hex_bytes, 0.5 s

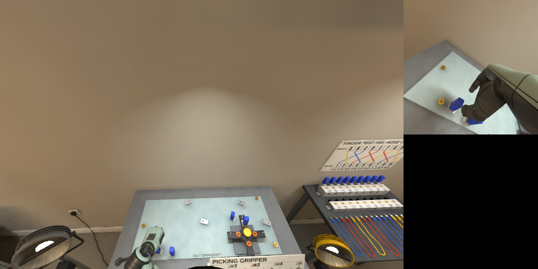R -247 922 272, 1 100 0, 3 0 100, 23, tips 20 27 149, 20 86 150, 8 52 89, -13 48 80. Base. Camera 1070, 0 60 80, 100 0 0

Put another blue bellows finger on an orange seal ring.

8107FC8D07FE80B7E4CCF800800800800800800800800800800800800800800800
